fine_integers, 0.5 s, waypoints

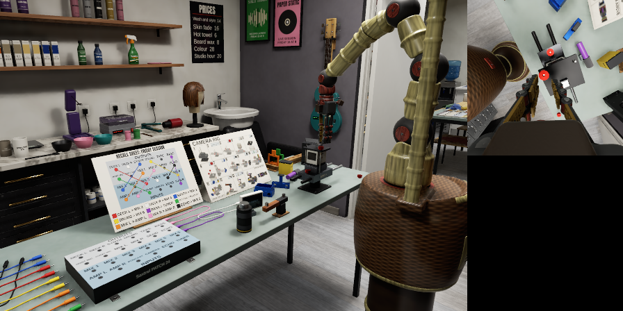R 440 -149 267, 0 0 -100, 89 -46 0, 29. Base. Camera -240 1340 629, 61 -74 -27, -77 -64 -1
44034,-14870,26668,26873,16264,58,2923,0,0,0

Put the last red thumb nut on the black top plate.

39066,-34153,27159,28480,13285,-9,4792,-10,-22,-2
